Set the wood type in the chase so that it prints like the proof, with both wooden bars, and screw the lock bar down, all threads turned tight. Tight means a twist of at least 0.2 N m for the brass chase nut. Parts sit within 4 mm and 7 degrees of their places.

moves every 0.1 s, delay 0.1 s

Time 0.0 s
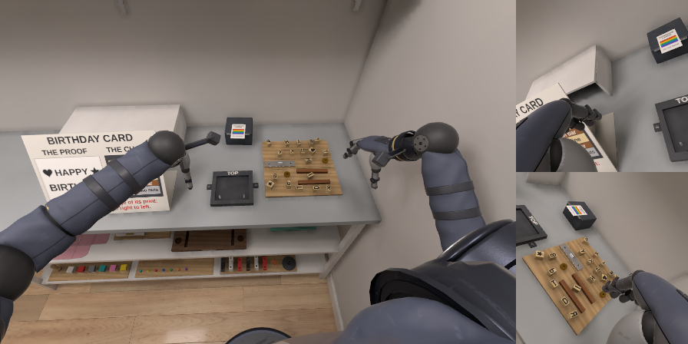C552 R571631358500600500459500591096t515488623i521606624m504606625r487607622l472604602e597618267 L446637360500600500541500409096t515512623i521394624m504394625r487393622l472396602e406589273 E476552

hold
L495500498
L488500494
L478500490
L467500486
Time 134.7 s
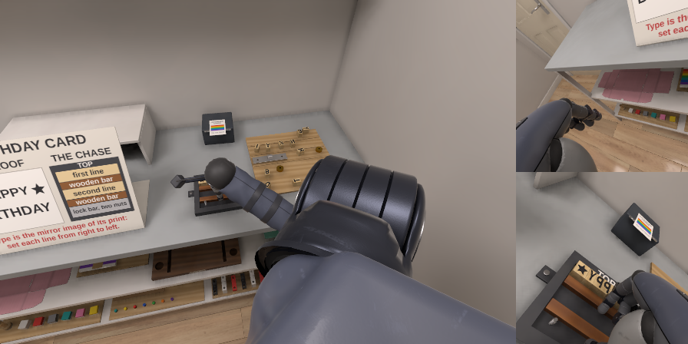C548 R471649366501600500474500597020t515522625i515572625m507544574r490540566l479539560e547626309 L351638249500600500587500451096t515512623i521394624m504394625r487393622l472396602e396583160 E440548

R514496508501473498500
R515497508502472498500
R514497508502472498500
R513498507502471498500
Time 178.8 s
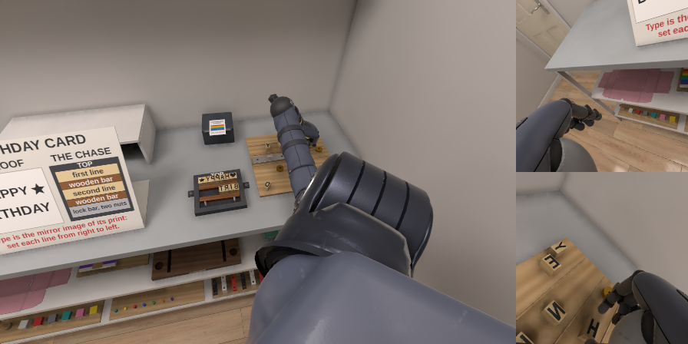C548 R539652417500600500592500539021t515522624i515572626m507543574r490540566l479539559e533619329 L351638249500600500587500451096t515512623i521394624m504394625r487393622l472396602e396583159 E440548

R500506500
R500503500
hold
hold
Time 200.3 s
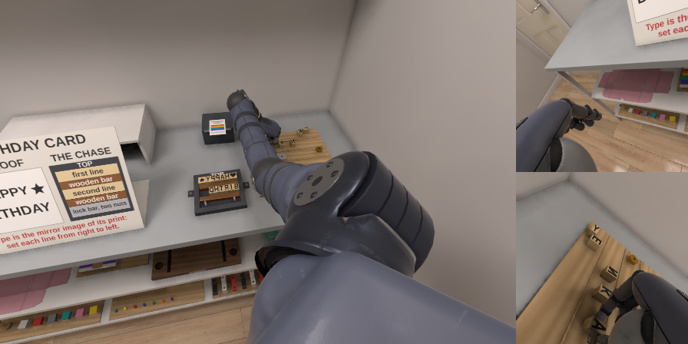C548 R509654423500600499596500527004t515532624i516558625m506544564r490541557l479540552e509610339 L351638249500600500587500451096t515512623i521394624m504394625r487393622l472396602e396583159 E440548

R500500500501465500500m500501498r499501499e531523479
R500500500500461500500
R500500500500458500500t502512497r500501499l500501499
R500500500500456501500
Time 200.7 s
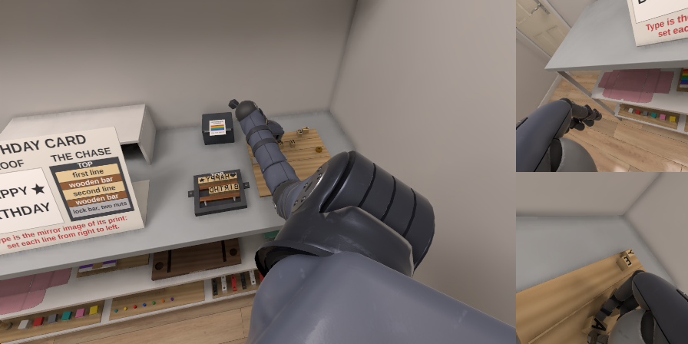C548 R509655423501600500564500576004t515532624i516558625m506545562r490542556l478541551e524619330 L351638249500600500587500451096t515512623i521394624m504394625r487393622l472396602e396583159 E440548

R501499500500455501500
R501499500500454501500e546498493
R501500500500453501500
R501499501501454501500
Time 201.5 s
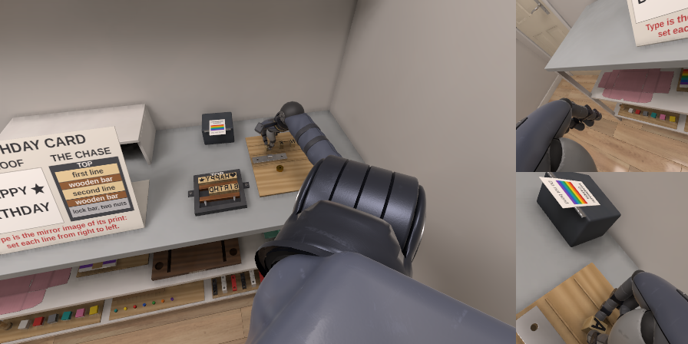C548 R508654423501600501438500578004t516533624i516559625m506545562r490542556l478542551e555609332 L350638249500600500587500451096t515512623i521394624m504394625r487393622l472396602e396583159 E440548

R501499501499468501500
R500499501499472501500
R500500501500480501500
R501501500500491501500
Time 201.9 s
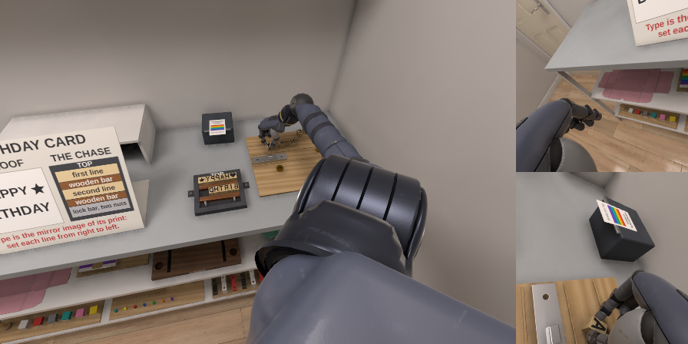C548 R508654423500600500411500546004t516533624i516559625m506545562r490542556l478542551e554603339 L351638249500600500587500451096t515512623i521394624m504394625r487393622l472396602e396583159 E440548

hold
R500500500500500500500
hold
R500500500
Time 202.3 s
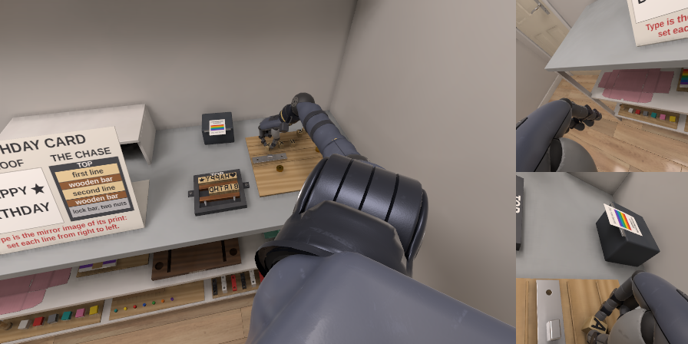C548 R509654423500600500410500544004t516533624i516559625m506545562r490542556l478542551e553603340 L350638249500600500587500451096t515512623i521394624m504394625r487393622l472396602e396583159 E440548

hold
Rt501506498i501494498
Rt500499500i500499500
Rt500498500i500501500
Rt500498500i500503500
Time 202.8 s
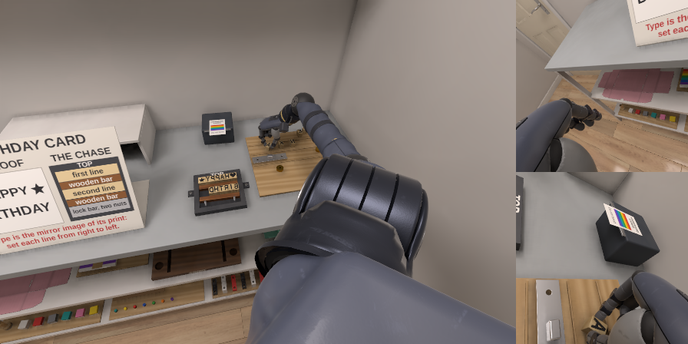C548 R509654423500600500411500545007t515531624i516560626m506545562r490542556l478542551e553603340 L350638249500600500587500451096t515512623i521394624m504394625r487393622l472396602e396583159 E440548

Rt500497500i499504500
Rt500493500i499509500m500500502r500499502l500499501
Rt500491500i500511500m500497504r500497503l501497503
Ri500508500m500499505r500499506l501498505
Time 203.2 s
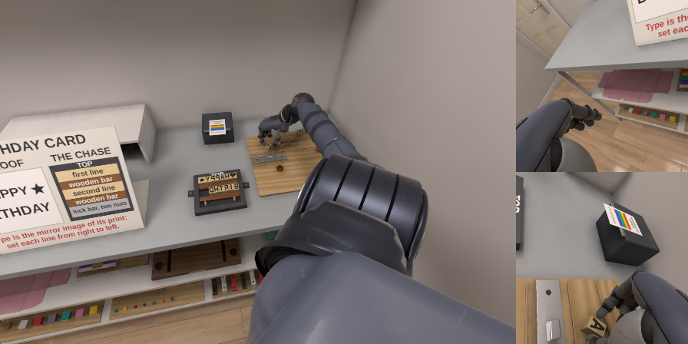C548 R509654423500600500411500545018t515524624i515569626m506544564r490541558l478540552e553603340 L351638249500600500587500451096t515512623i521394624m504394625r487393622l472396602e396583159 E440548

Rt500497500m500499507r500499504
Rm500500506r500500503l500500502
Rm500500506r500500502l500500503
Rm500500502r500500502
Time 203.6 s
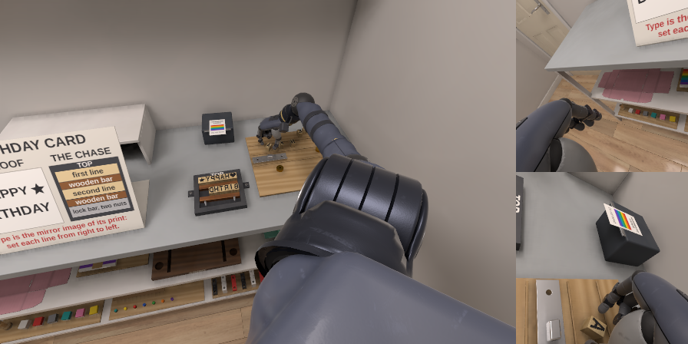C548 R509654423500600500411500545022t515521624i515572626m506543572r490540563l479539556e553603340 L351638249500600500587500451096t515512623i521394624m504394625r487393622l472396602e396583159 E440548

Rm500500502r500500502l500500503
Rr500500502
Rr500500502
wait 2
R500500500500513500500
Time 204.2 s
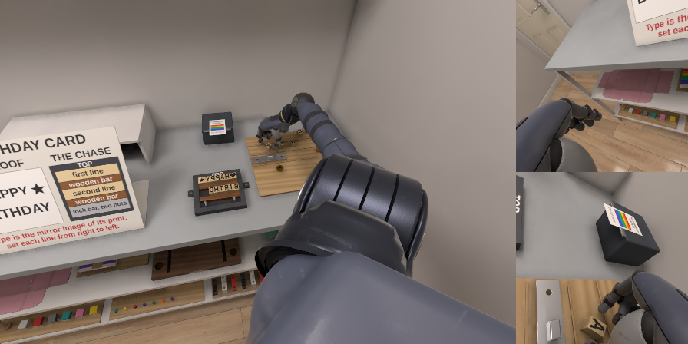C548 R509654423500600500411500545022t515521624i515572626m506543574r490540566l478539559e553603340 L351638249500600500587500451096t515512623i521394624m504394625r487393622l472396602e396583159 E440548

R500500500500528500500
R500500499500537500500e505518479
R500500499500543500500
R500500500500547500500e485522482
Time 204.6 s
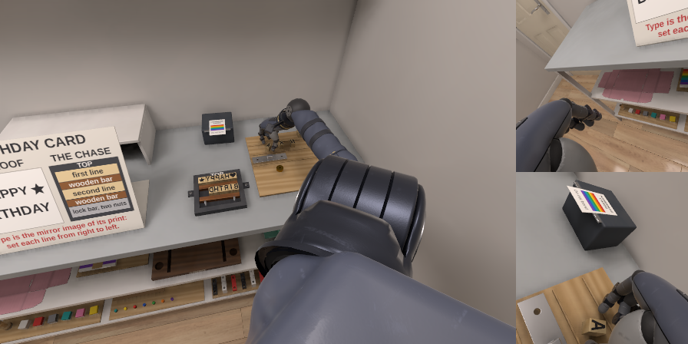C548 R509655423500600500446500584022t515521624i515572626m506543574r490540566l479539559e555610332 L350638249500600500587500451096t515512623i521394624m504394625r487393622l472396602e396583160 E440548

R499500500500549500500
R499500500500549499500
R499500501500546499500
R499499501500540499500
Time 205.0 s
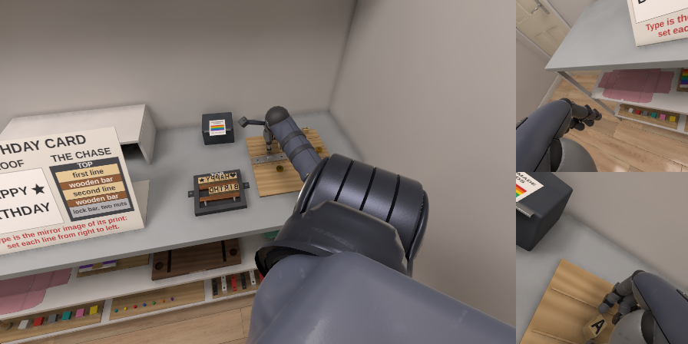C548 R509655423499600500507500600022t515521624i515572626m506543574r490540566l479539559e546617327 L351638249500600500587500451096t515512623i521394624m504394625r487393622l472396602e396583159 E440548

R500500500500532499500
R500500499500518499500
R500500499499506499500
R500500500
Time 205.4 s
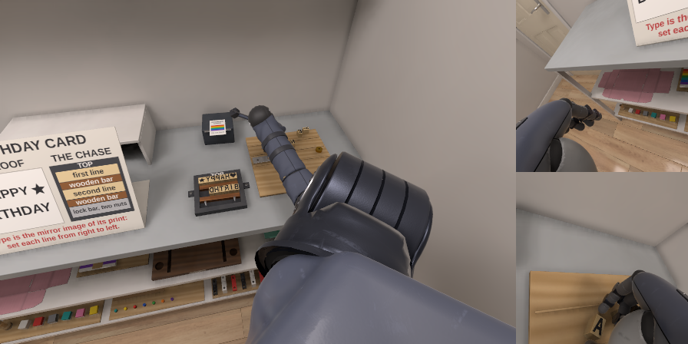C548 R509655423500600500545500589022t515521624i515572626m506543574r490540566l479539559e533619328 L351638249500600500587500451096t515512623i521394624m504394625r487393622l472396602e396583159 E440548

hold
hold
R501500500
R502500501
hold
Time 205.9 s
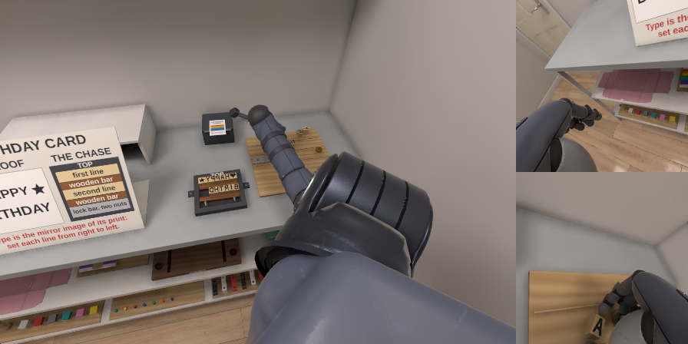C548 R509655423500600500545500589022t515521624i515572626m506543574r490540566l479539559e533619329 L351638249500600500587500451096t515512623i521394624m504394625r487393622l472396602e396583159 E440548

hold
hold
Rt500505500i500494500
hold
Rt500505500i500494500
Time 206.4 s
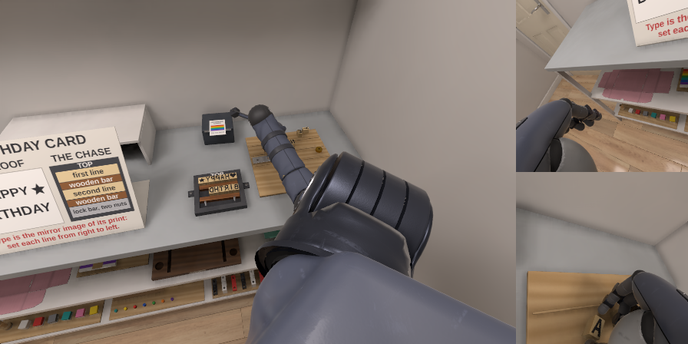C548 R509655424500600500545500589016t515524624i515568626m507543574r490540566l479539559e533619329 L351638249500600500587500451096t515512623i521394624m504394625r487393622l472396602e396583159 E440548

Rt500504500i500494500
Rt499504500i500494500
Rt500502500i500498500
Rt500504499i501494498
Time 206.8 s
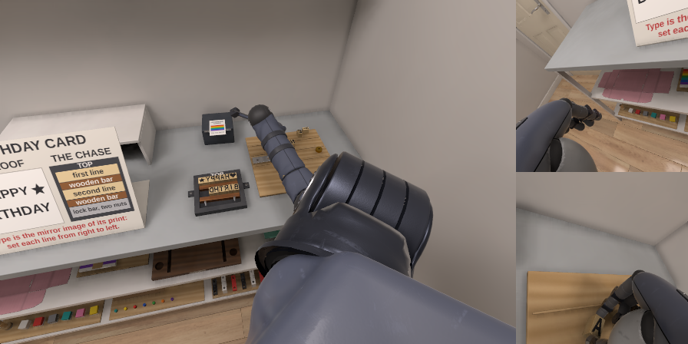C548 R509655424500600500545500589012t515527625i515565626m507543574r490540566l479539559e533619329 L351638249500600500587500451096t515512623i521394624m504394625r487393622l472396602e396583159 E440548

Rt501509498i502490497m500500497r500501498l500500498
Rt501512497i502487496r500500497l501500497
Ri501489497m500500497
Rt501513497i501488497m500500497r500500497l501501497
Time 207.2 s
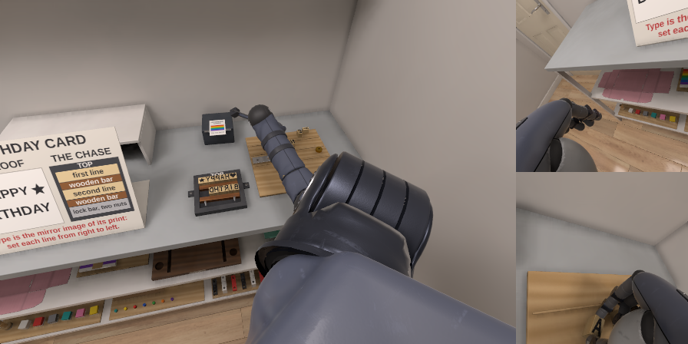C548 R509655424500600500545500589011t515527624i515563626m507543571r491540563l479539557e533619329 L351638249500600500587500451096t515512623i521394624m504394625r487393622l472396602e396583159 E440548

Rm500500497r500500497
Rm500500497l500500498
Ri502488496m500500497r499500497l500500498
hold
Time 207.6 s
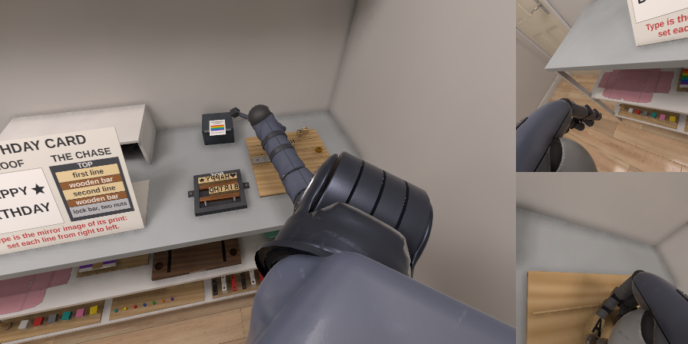C548 R509655424500600500545500589011t515528625i515563626m507544567r490540560l479540554e533619329 L351638249500600500587500451096t515512623i521394624m504394625r487393622l472396602e396583159 E440548

R500496500m500500497r500501497l500501498
R500490500
R497483497
R492477492500498500500m500501498r500501499l500501499
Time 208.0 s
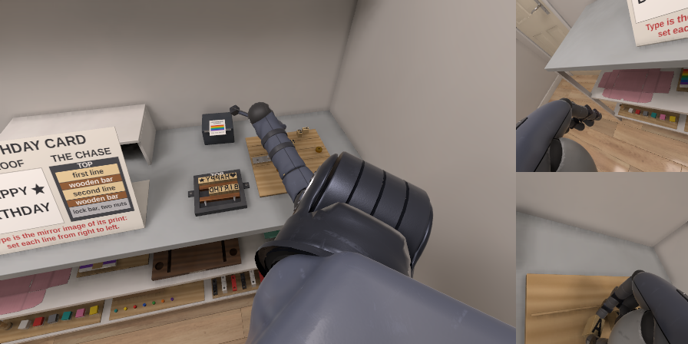C548 R509651423500600500545500589011t515528625i515563626m507544565r490541557l479541552e533619329 L351638249500600500587500451096t515512623i521394624m504394625r487393622l472396602e396583159 E440548

R484477483500495500500
R474483473500491500500
R467489466500489500500r499501499e501509487
R465492464499487500500
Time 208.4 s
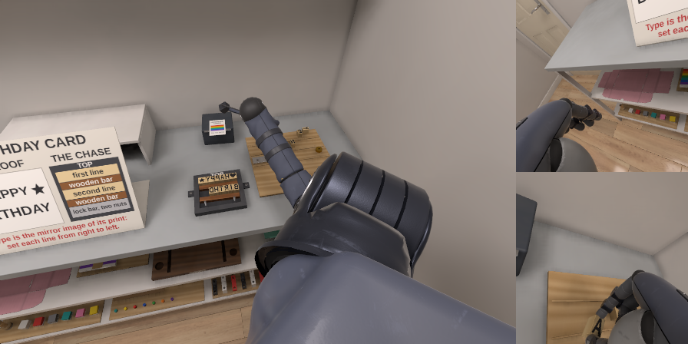C548 R500643414500600500536499593011t515528625i515563626m507545563r490542557l478542551e533620327 L351638249500600500587500451096t515512623i521394624m504394625r487393622l472396602e396583159 E440548

R465494464499486500500
R464496464499486500500
R465498464500486500500
R465500463500485500500
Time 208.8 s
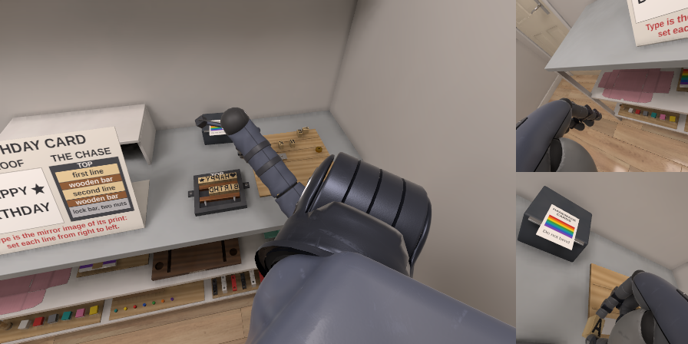C548 R483640396501600501513499599011t515528625i515563626m507545563r490542556l478542551e532625319 L351638249500600500587500451096t515512623i521394624m504394625r487393622l472396602e396583159 E440548

R465501463499485501500
R465502464499486501500e496505491
R466505465499488500500e495504492
R468507467499489500500
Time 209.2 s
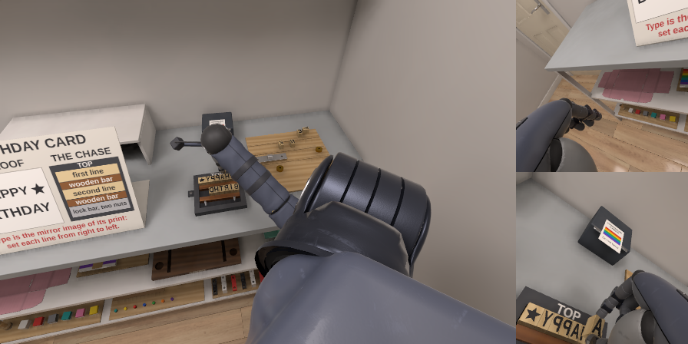C548 R469641382500600500493500600011t515528625i515563626m507545563r490542556l478542551e531627315 L351638249500600500587500451096t515512623i521394624m504394625r487393622l472396602e396583160 E440548

R472508472500490500500
R479508479500493500500
R487508486
R494509494499498501500
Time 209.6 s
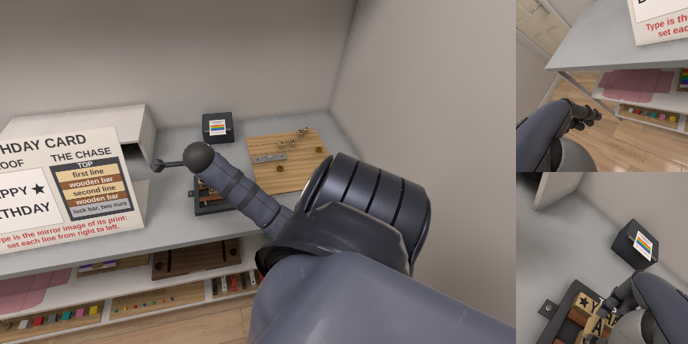C548 R458645370501600500481500598011t515528625i515563626m507545563r490542556l478542551e527629310 L351638249500600500587500451096t515512623i521394624m504394625r487393622l472396602e396583160 E440548

R498508498
hold
hold
hold
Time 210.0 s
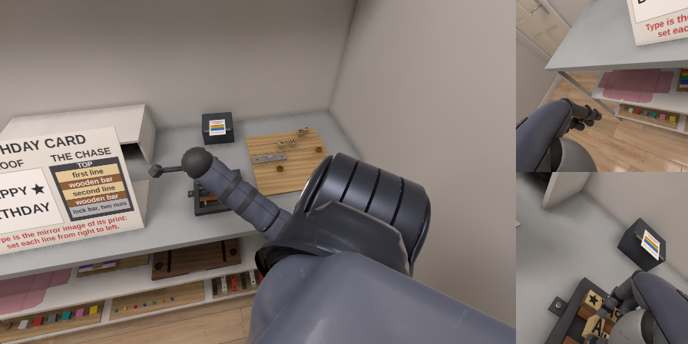C548 R457647369500600499480501598011t515528625i515563626m507545563r490542556l478542551e528630309 L351638249500600500587500451096t515512623i521394624m504394625r487393622l472396602e396583159 E440548

R501502500500501500500
R501504500
R500507500
R500509500
R500510500t502513497r500501500
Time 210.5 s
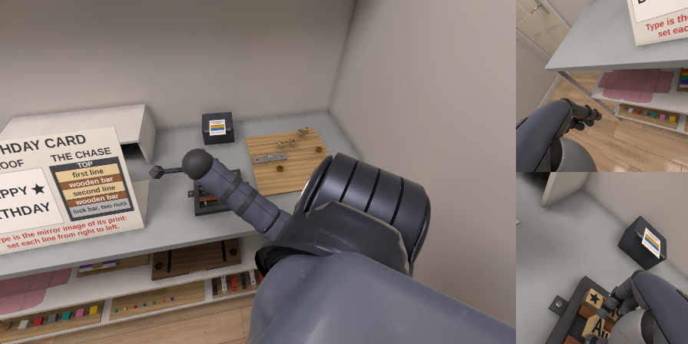C548 R457650369500600499481501598011t515528625i515563626m507545563r490542556l478542551e528630308 L351638249500600500587500451096t515512623i521394624m504394625r487393622l472396602e396583159 E440548

R500510500
R501508500
R502505500
R502503500
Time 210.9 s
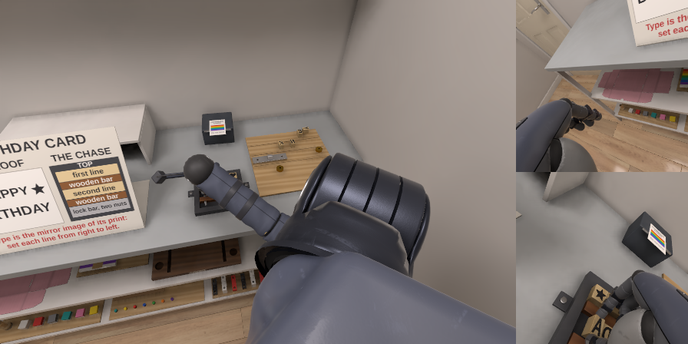C548 R457653369500600499481501598011t516528625i515563626m507545563r490543556l478542551e529630307 L351638249500600500587500451096t515512623i521394624m504394625r487393622l472396602e396583159 E440548

R501502500
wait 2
Rt501506499i501494499
Rt499500500i500499500
Rt500499500i500502500
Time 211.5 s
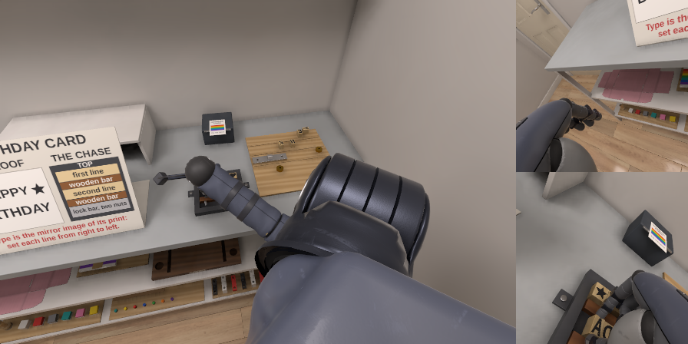C548 R458654369500600499481501598012t516527625i515563626m507545563r490543556l478542551e530630307 L351638249500600500587500451096t515512623i521394624m504394625r487393622l472396602e396583160 E440548

Rt500498500i500503500
R500501501t501497500i500504500
Rt500496500i499504500
Rt500498500i499505500
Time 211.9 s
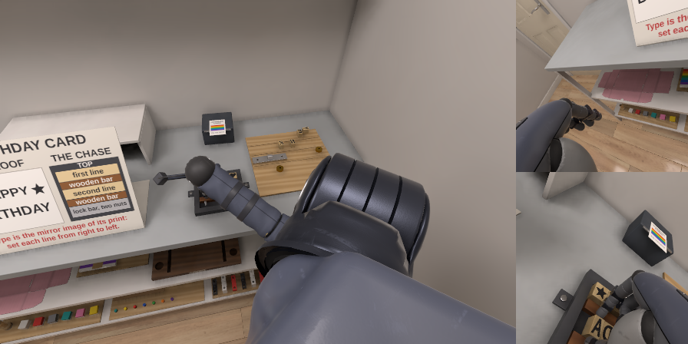C548 R458654369500600499481501598015t516524625i515565625m507545563r490543556l478542551e529630307 L351638249500600500587500451096t515512623i521394624m504394625r487393622l472396602e396583160 E440548

hold
Ri500504500
hold
hold
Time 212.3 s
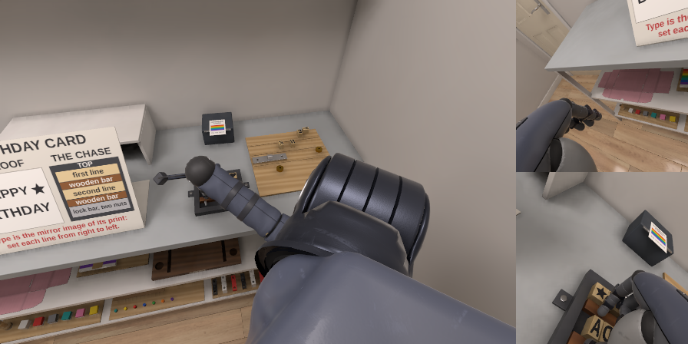C548 R458654369500600499481501598020t516522625i515569625m507545563r490543556l478542551e529630307 L351638249500600500587500451096t515512623i521394624m504394625r487393622l472396602e396583160 E440548

hold
R501493500t499504499i500498500m499499511r500497510l501497508
R502486502t500507499i501496500r500497509
R507483513501500499500t500511498i501492499m500500505r500499505l500499504
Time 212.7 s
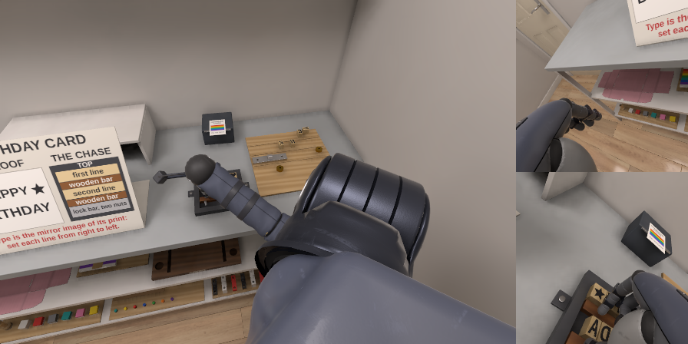C548 R458651370500600499481501598015t515526624i515569625m506543572r490540564l479539557e529630308 L351638249500600500587500451096t515512623i521394624m504394625r487393622l472396602e396583159 E440548

R515485525t500512497i501489497m500500497r500500497l500501498
R524488535500500499500t499497500i499501500m500500502r500500502l500500501
R530490540500500499500m500500502r500500502l500500502e515489523
R533491541500500498500t500493502r500500502e518488522
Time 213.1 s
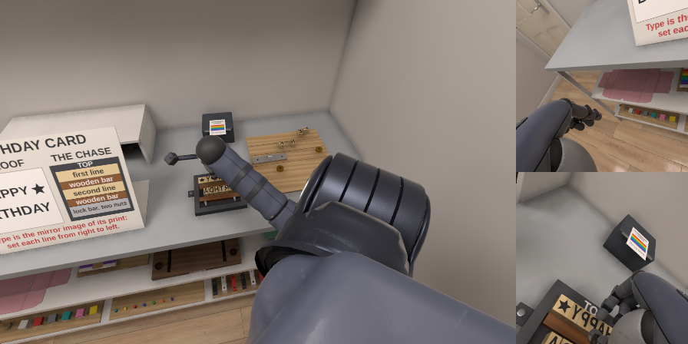C548 R468645384502600500481500598010t515529623i515565625m506543573r490540565l478539558e533626316 L351638249500600500587500451096t515512623i521394624m504394625r487393622l472396602e396583159 E440548

R535493540m500500502r500500501e517488519
R535494538501500498500l501500501e517488516
R536495538m500500501
R538496537501500498500
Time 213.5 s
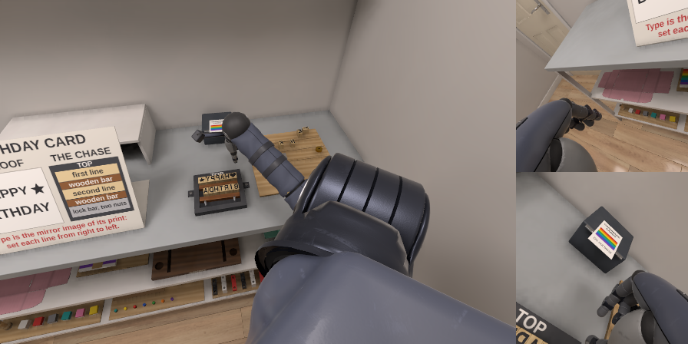C548 R481643399505600501480500598014t515526624i515567625m506543574r490540566l479539559e539622323 L351638249500600500587500451096t515512623i521394624m504394625r487393622l472396602e396583159 E440548

R539497536501500497500
R539498536
R539499535501500498500
R540499534501500498500
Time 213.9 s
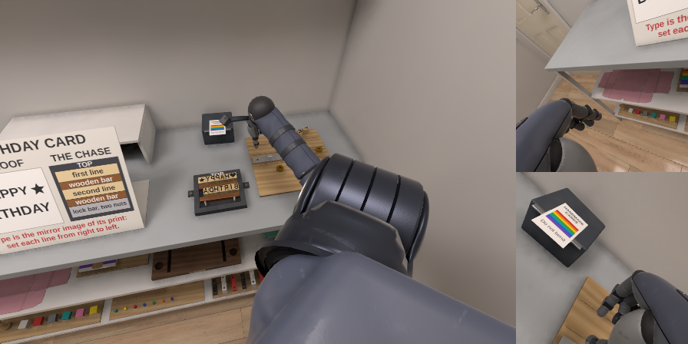C548 R498642416508600501480501598014t515526625i515567625m506543574r490540566l479539560e545616329 L350638249500600500587500451096t515512623i521394624m504394625r487393622l472396602e396583159 E440548

R541499534501501498500
R542500533501501498500
R542502532501500498500
R543503530501500497500
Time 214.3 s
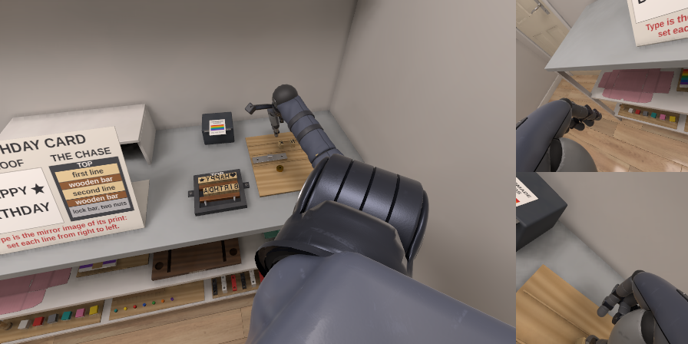C548 R519642433511599502481501598014t515526625i515567625m506543574r490540566l479539560e551608336 L351638249500600500587500451096t515512623i521394624m504394625r487393622l472396602e396583159 E440548

R543503529
R543504527501500498500
R541505524
R534505518501500499500
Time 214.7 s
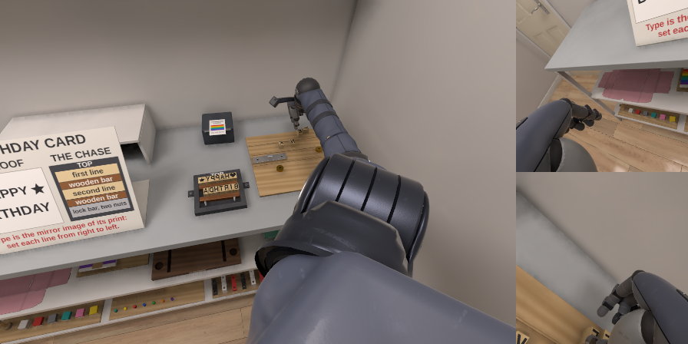C548 R536644444514599502481501598014t515526625i515567625m506543574r490540566l479539560e552602341 L351638249500600500587500451096t515512623i521394624m504394625r487393622l472396602e396583159 E440548

R525505512501500499500
R515506507
R508506503501500499500
R504503501
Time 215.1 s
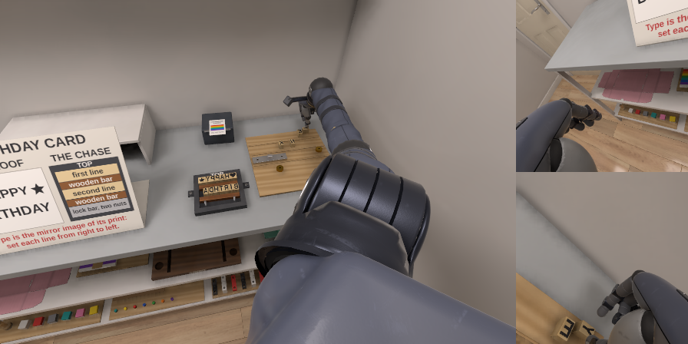C548 R546647449515599503481500598014t515526625i515567625m506543574r490540566l479539560e552596345 L351638249500600500587500451096t515512623i521394624m504394625r487393622l472396602e396583159 E440548

hold
hold
hold
R500507501
R501513502
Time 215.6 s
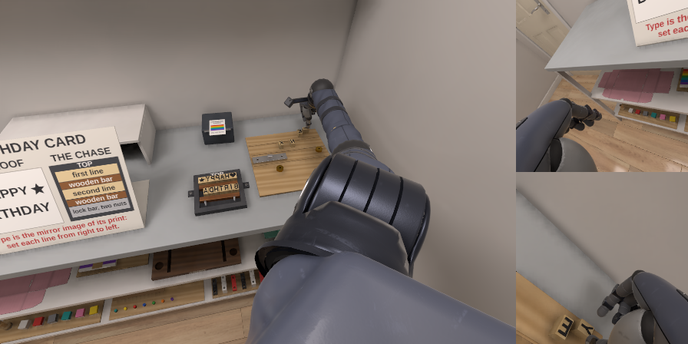C548 R547647449515599503481500598014t515526625i515567625m506543574r490540566l479539560e552597345 L350638249500600500587500451096t515512623i521394624m504394625r487393622l472396602e396583159 E440548

R501514501
R500512500
R500508500
R500506500
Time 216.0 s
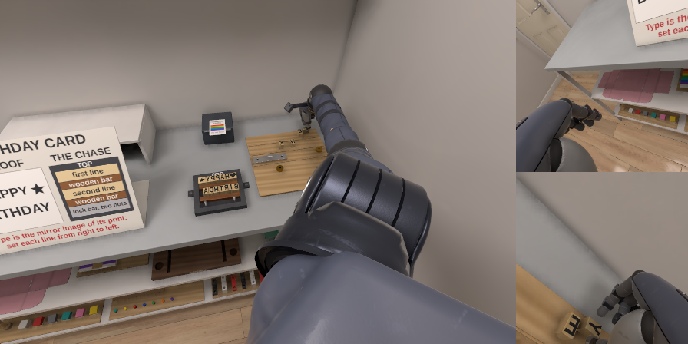C548 R547653450515599503481500598014t515526625i515567625m506543574r490540566l479539560e550597346 L351638249500600500587500451096t515512623i521394624m504394625r487393622l472396602e396583159 E440548

hold
R500501500
hold
hold
Rt500505500i500497500
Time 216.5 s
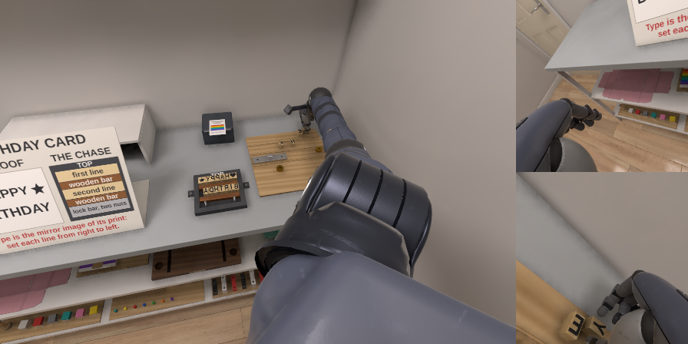C548 R547655450515599503481500598014t515526625i515567625m506543574r490540566l479539560e549597346 L351638249500600500587500451096t515512623i521394624m504394625r487393622l472396602e396583159 E440548

Rt500506500i500496500
Ri500496500
Rt500505500i501496500
Rt500505500i501496500
